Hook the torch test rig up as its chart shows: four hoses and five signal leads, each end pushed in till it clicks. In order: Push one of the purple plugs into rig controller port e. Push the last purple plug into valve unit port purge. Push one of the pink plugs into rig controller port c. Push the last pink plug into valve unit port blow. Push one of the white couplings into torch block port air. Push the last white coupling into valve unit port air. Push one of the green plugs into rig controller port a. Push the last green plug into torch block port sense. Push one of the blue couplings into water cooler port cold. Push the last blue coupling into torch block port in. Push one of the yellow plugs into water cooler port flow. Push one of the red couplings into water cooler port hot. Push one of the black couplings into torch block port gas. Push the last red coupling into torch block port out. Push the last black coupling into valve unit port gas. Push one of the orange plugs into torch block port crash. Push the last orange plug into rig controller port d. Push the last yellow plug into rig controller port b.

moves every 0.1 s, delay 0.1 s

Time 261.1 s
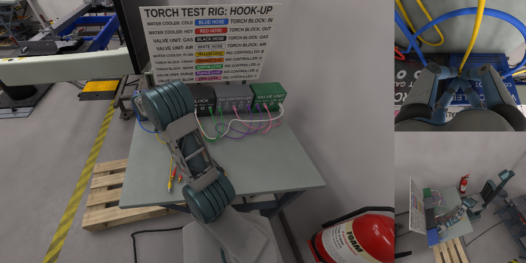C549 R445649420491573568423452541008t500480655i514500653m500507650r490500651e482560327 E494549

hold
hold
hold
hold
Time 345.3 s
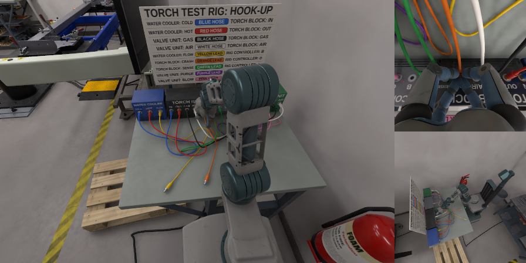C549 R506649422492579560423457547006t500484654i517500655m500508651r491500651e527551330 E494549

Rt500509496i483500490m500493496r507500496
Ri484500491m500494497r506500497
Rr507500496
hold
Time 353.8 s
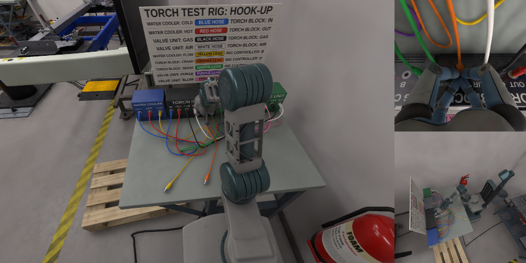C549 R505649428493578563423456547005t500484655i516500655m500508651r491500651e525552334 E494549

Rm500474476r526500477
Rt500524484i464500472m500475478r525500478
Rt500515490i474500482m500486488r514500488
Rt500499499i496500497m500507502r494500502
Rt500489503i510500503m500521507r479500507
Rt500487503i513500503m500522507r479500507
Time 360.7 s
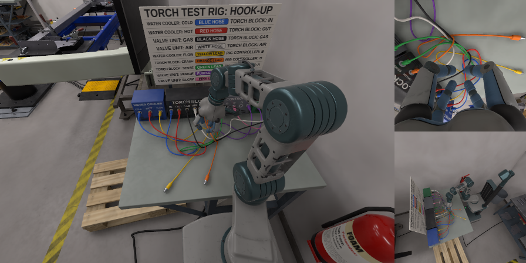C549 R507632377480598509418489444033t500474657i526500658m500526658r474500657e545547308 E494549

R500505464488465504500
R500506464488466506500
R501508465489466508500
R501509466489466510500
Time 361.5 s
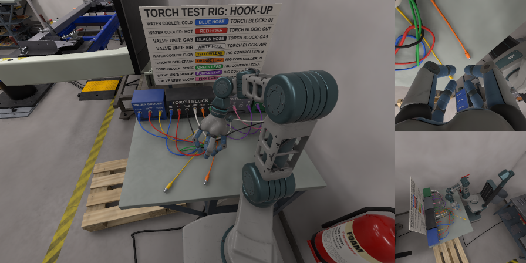C549 R508638347478588458505458409033t500474657i526500658m500526658r474500657e548548321 E494549

R500523470491475516500
R501527472493481514500
R501526480496489508500
R501521490498496503500
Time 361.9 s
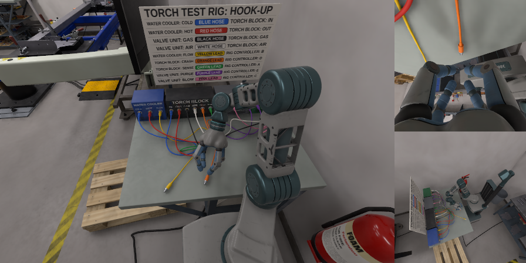C549 R509647333479576439546453425033t500474657i526500658m500526658r474500657e548552331 E494549

R500512496
hold
R500500500501500500500
hold
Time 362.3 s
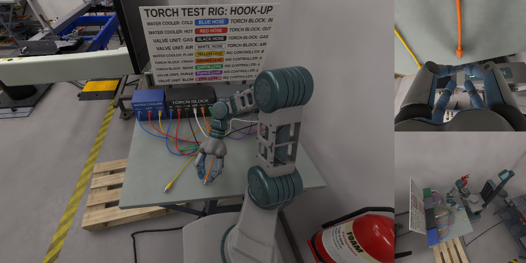C549 R509653330479574436550452428033t500474657i526500658m500526658r474500657e547554334 E494549

hold
hold
hold
R501506504498501500500
R502512507497501501500
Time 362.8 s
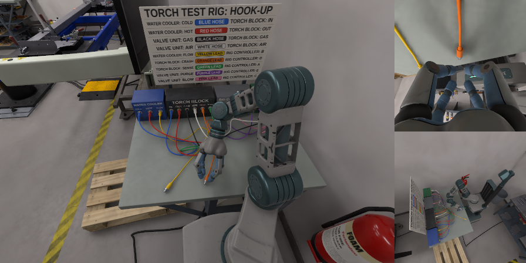C549 R509653330479574437550453428033t500474657i526500658m500526658r474500657e547554334 E494549

R502516509496502502500
R502518508496502502500
R502517505497501501500
R502515503
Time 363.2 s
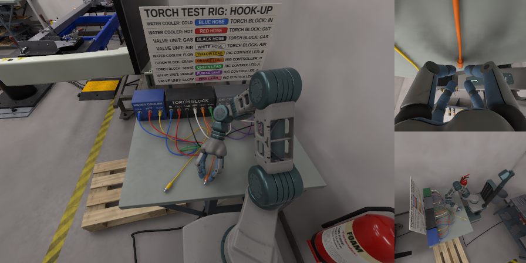C549 R509660334476570433550449430033t500474657i526500658m500526658r474500657e547559343 E494549

R501510501
R500506501
hold
Rt500498501
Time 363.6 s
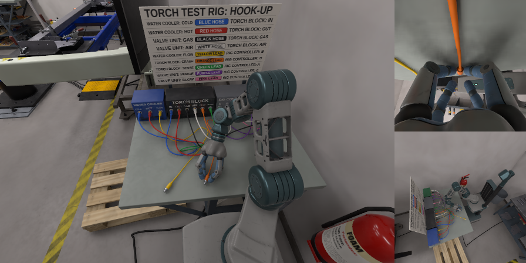C549 R510663334476569432550449430032t500476657i524500657m500526658r474500657e546562346 E494549

R500502500i503500501
Rt500497501
Ri504500501
Rt500496502
Ri505500502
R500502500t500509501i491500501m500488500r511500500
R500503500t500510501
Rt500505500i493500500m500492499r508500500
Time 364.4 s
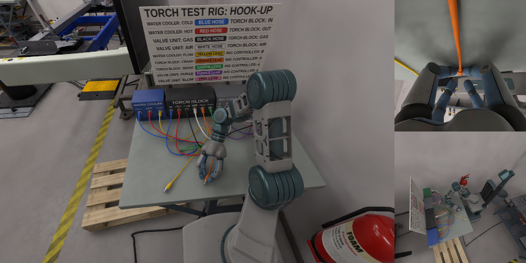C549 R510664334476570433550449430023t500480658i521500657m500521658r479500657e546562346 E494549

Rt500508494i486500491m500487491r512500492
Rt500519485i470500478m500474479r526500480
Rt500527480i460500467m500466471r533500471
Rt500529481i458500468m500469475r531500475
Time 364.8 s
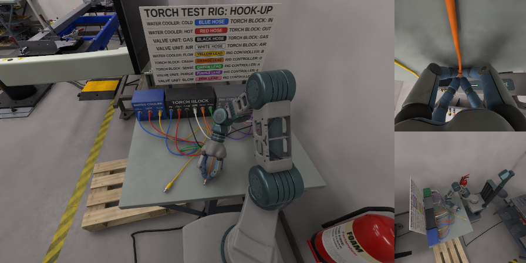C549 R510664334476570432550449430008t500482655i518500656m500509651r491500651e546562347 E494549

Rt500524487i465500476m500476483r524500483
Rt500518491i472500483m500483489r517500489
Rt500513495i480500489m500490495r510500495
Rt500516492i476500486m500486492r514500492
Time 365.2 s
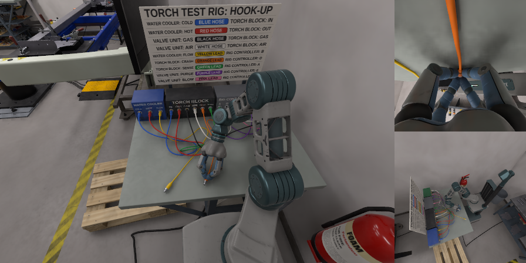C549 R510664334476570432550449430007t500482656i518500656m500508651r491500652e546562347 E494549

Rt500519490i471500482m500482488r518500488
Rt500522487i467500478m500478484r523500484
R501500499t500525485i463500474m500474480r526500480
Rt500527482i460500470m500471476r529500476
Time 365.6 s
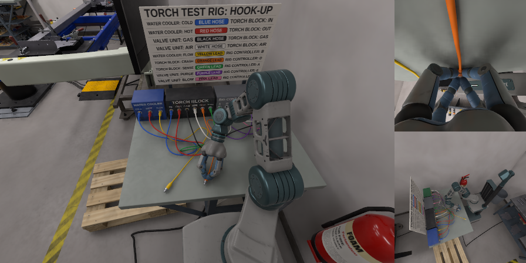C549 R510664334476570433550449430007t500483656i518500656m500508652r491500652e546562346 E494549

R500499500500501500500t500526484i462500472m500473478r528500478
R497495506501503498500t500521488i468500479m500480485r521500485
R495490511502507494500t500515492i476500486m500487491r514500491
R496487513505514489500t500512494i480500489m500491494r510500494
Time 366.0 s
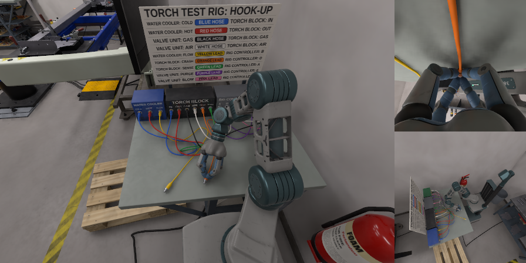C549 R509663336475571434546449428006t500483656i518500656m500508652r491500652e546561346 E494549

R497487513508521484500t500514493i477500488m500488493r512500493
R499487512509527482500t500517491i473500484m500484489r517500489
R499487513510530482500t500520488i469500479m500479485r521500485
R501487514510532484500t500523486i465500475m500476482r525500481
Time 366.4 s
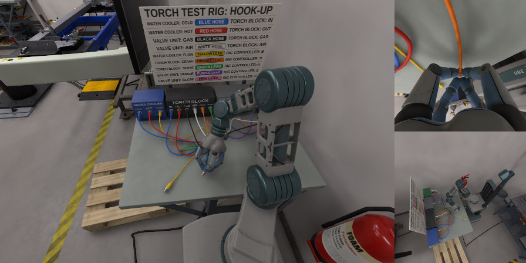C549 R508658342474584452508452413007t500483656i518500657m500509652r490500653e547554334 E494549

R502488513510533485500t500526484i461500471m500473478r528500478
R503489513510534487500t500528481i459500467m500470474r531500474
R504489513511534490500m500470475
R505490513511535492500t500527482e518498461
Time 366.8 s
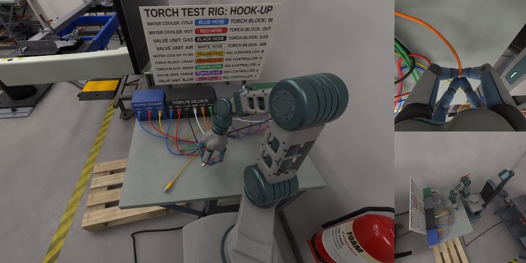C549 R509653348475594479456469416005t500484655i518500656m500508651r491500652e550548315 E494549

R506490513511536494500e526500468
R507490513511536497500e528500473
R507491513512536500500e527501477
R508492513512536502500e526501481
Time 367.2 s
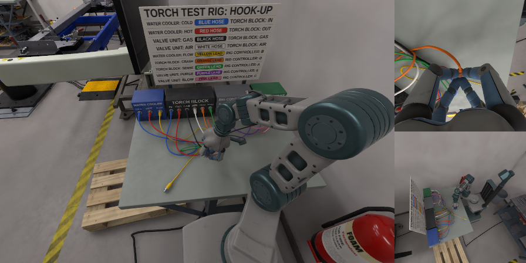C549 R511649355478597508417485446005t500484655i518500656m500507651r491500652e559547301 E494549

R509492513512535504500e523501487
R509492512513535506500e520500491
R509493512514535508500e514499494
R509494512514534511500e507499496
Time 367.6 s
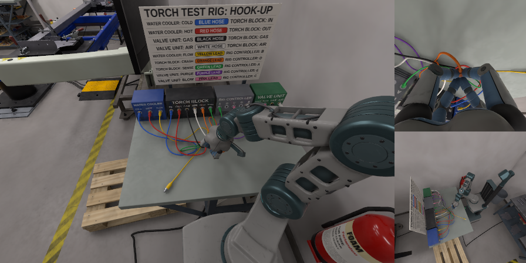C549 R515646361482592536402484492004t500484655i518500656m500507651r491500652e569547295 E494549

R509494512515532513500e499499496
R510494513515531515500e492500494
R513494515515529515500e487502491
R523492527511521512500e493503493
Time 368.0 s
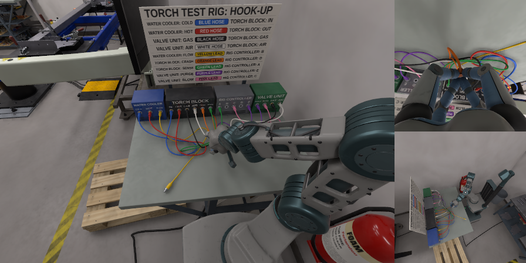C549 R520643368488578561413462532004t500485655i518500656m500507651r491500652e569547293 E494549

R534489540507512508500
R544489549
R548491551
R548494552
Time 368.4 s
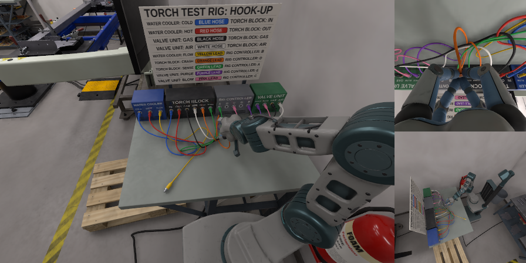C549 R534638385491571569424451541004t500485655i518500656m500507651r491500652e569548292 E494549

R547499554
R546505555
R542511555
R533517553
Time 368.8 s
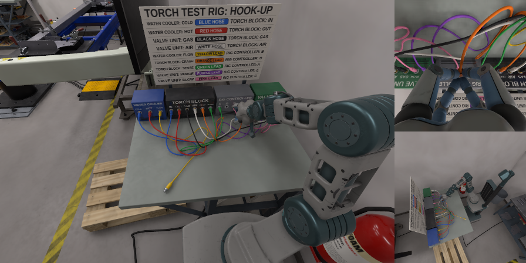C549 R553639409492572569424451542004t500485655i518500656m500507651r491500652e571550303 E494549

R523522548
R512521536
R504516524
R501509512
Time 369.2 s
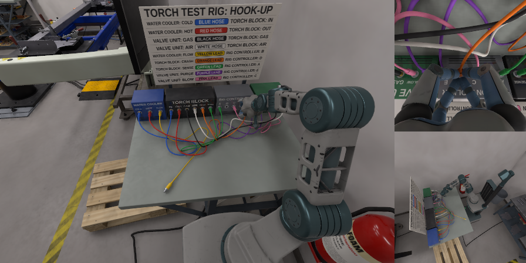C549 R561647426491572569424451541004t500485655i518500656m500507651r491500652e572557322 E494549

Rt500524485i461500470m500473478r528500477e501505503
Rt500519489i467500478m500479485r522500484
Rt500514493i475500485m500486491r514500490
Rt500510495i480500489m500491495r510500494
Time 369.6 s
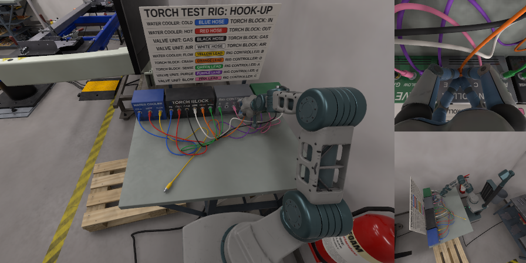C549 R561648429491571569423451541004t500485655i518500657m500508652r491500652e572560325 E494549

Rt500511495
Ri479500488
hold
hold
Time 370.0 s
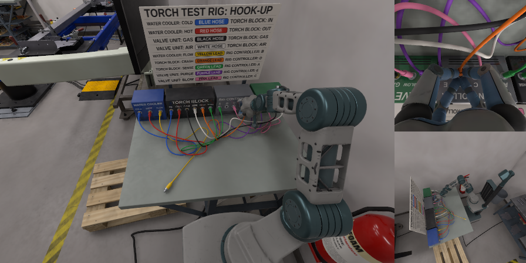C549 R561648429491571569423451541006t500484656i519500657m500509652r490500653e572560325 E494549

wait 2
R499499502
R498499505
R498499506
R499500506
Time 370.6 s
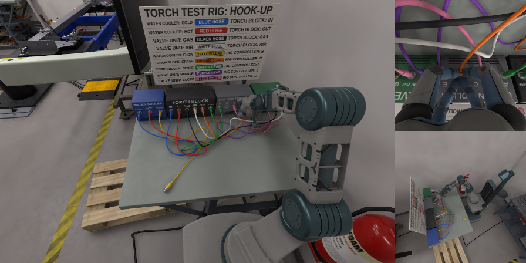C549 R561648429491571569423451541006t500484656i519500657m500509652r490500653e572560325 E494549

R499500504
R499500504
R499500504t500513493i476500487m500488492r513500492
R499500504t500516491i472500483m500484489r517500489
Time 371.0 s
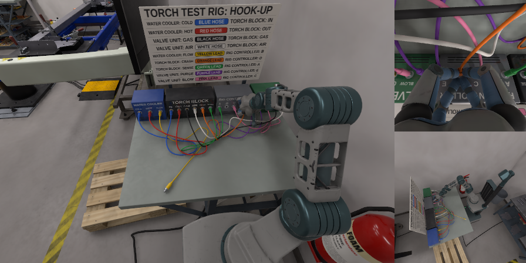C549 R560648431491572569423451541006t500484656i519500657m500509652r490500653e572561327 E494549

R500500504t500519489i468500479m500480485r521500485
Rt500521487i464500475m500476482r525500481
Rt500524485i461500471m500473479r528500478
Rt500526483i458500467m500470475r531500474
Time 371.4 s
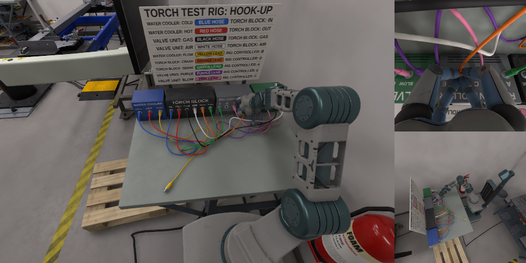C549 R560648432491572569423451541004t500485655i519500657m500508652r490500652e572561327 E494549

hold
R499500503
R499500504
R499500505501500500500
hold
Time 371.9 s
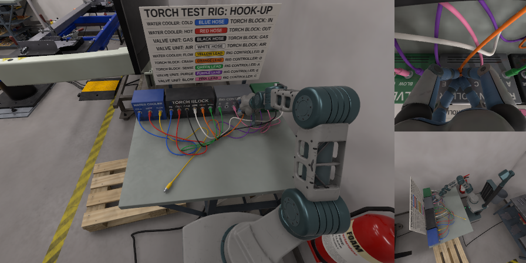C549 R560648432491572569423451541003t500485655i518500657m500507651r491500652e571561328 E494549

hold
R499499505
R499499506
hold
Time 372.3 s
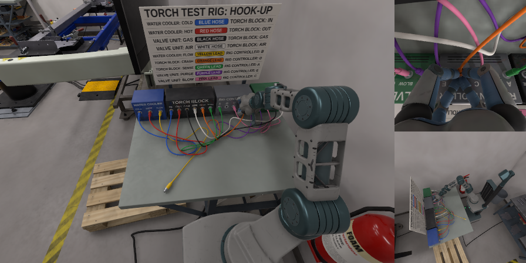C549 R560648432491572569423451542003t500485655i518500657m500507651r491500652e571561328 E494549

hold
R499500507
R498500508
hold
hold
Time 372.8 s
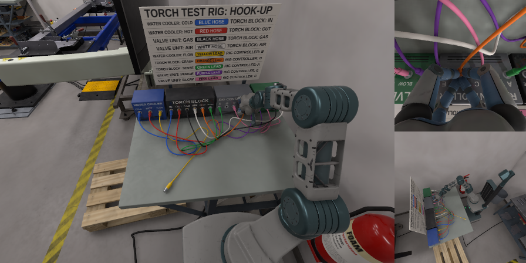C549 R560648433491572569423451542003t500485655i518500657m500507651r491500652e571561329 E494549

hold
hold
R499500502501500500500t500514492i477500486m500484489r517500488
R500499499t500501500i501500500m500501500r499500500
R500499498t500498500i502500500m500502500r498500500
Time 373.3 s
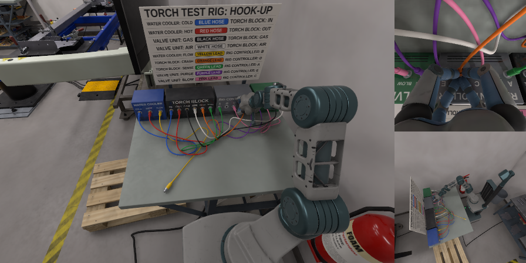C549 R560648433492572569423451542004t500485655i518500657m500507652r490500652e571561329 E494549

R499498495t500496500i503500500m500503500r496500500
R498491491t500494500i504500499m500508501r493500501
R495482486t500491501i505500499m500511503r491500502
R487475476499498499500t500494502i504500500m500512504r491500503
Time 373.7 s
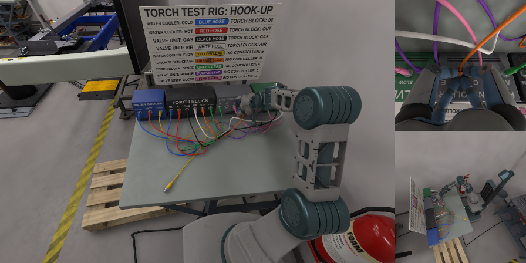C549 R560646431491571570423451541013t500480655i522500657m500512653r485500653e571560326 E494549

R477473464496493496500m500509504r493500503
R468475456492484491500i501500501m500506502r495500502
R462481453488476487500
R460487453485471486500m500502501r498500501
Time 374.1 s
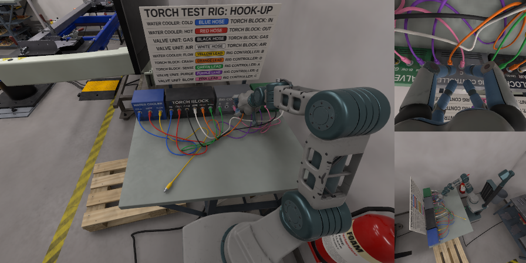C549 R551636417489575565416458534031t500474657i526500657m500524657r476500657e570552312 E494549

R459490454485468487500
R458493454486465489500
R458496455486465491500
R458498455487464493500
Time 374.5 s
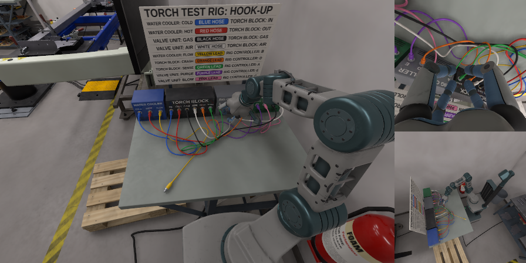C549 R535632396480589542402479499033t500474657i526500658m500526658r474500657e569549304 E494549

R457499455488463496500
R457501454489463498500
R457503455489463500500
R456505455489463502500
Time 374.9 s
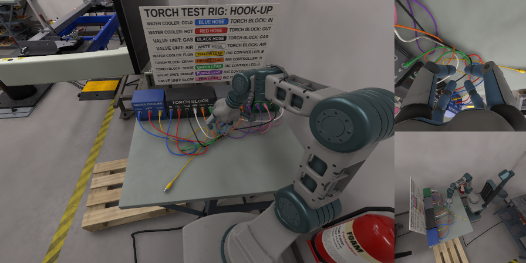C549 R517631376473595515414483452033t500474657i526500658m500526658r474500657e566549305 E494549

R456506456490463505500
R457507456491463508500
R457509455491463510500e480511529
R457512456491464512500e477514531
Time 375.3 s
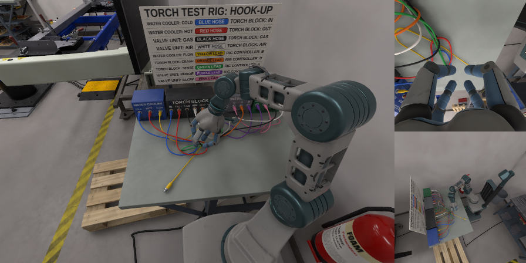C549 R499633356468594486450471418033t500474657i526500658m500526658r474500657e560550313 E494549

R457514456491465514500
R457517456491466516500
R458520458492468518500
R461525461494475516500
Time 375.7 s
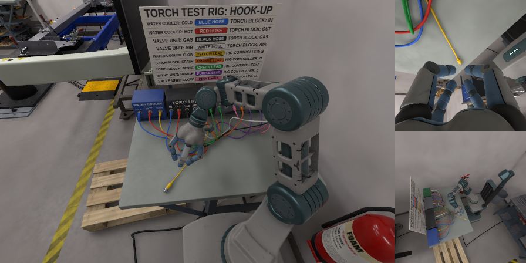C549 R482639336466584458502456410033t500474657i526500658m500526658r474500657e549556325 E494549

R466528465495483512500
R477527476497491507500
R488522487
R496513496
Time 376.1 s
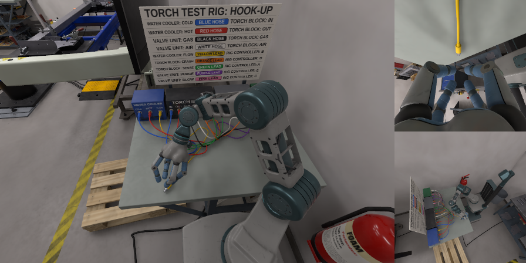C549 R469649321467575442534452419033t500474657i526500658m500526658r474500657e536563332 E494549

hold
R500501500
hold
hold
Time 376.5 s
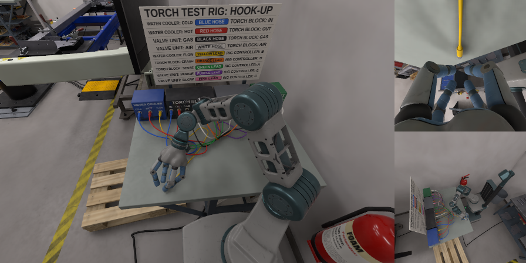C549 R467653320466574442534452419033t500474657i526500658m500526658r474500657e535565332 E494549

hold
hold
R502505504499501501500
R504511508497501502500
R504516510496502502500
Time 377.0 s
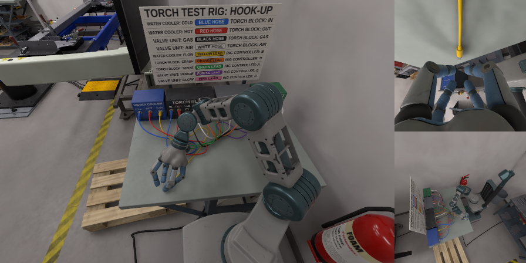C549 R468653321465574442534452419033t500474657i526500658m500526658r474500657e535565333 E494549

R504519508496502503500
R503518505
R502515503
R501510501
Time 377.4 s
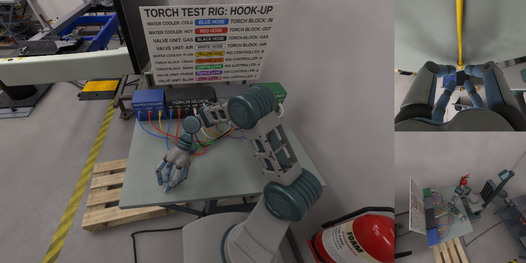C549 R469661324462569439534449421033t500474657i526500658m500526658r474500657e534571338 E494549

R500506501
R500503500
Rt500499500
R500502500
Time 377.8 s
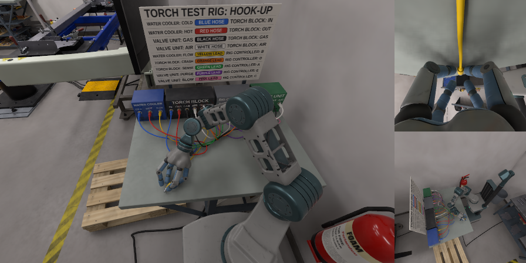C549 R469663325462570439534449421032t500475657i525500657m500526658r474500657e534572339 E494549

Rt500498501
Ri503500501
Rt500497501
Ri504500501
R500502500t500510501i490500501m500488500r512500500
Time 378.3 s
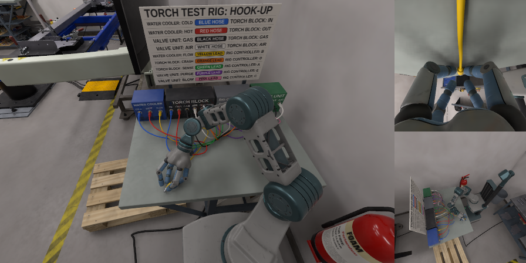C549 R469663325461570439534450421032t500475657i524500657m500526658r474500657e534572339 E494549

R500503500
R500504500t500505500i495500500m500494499r506500499
Rt500508493i486500490m500486490r513500491
Rt500519486i470500478m500473479r527500480
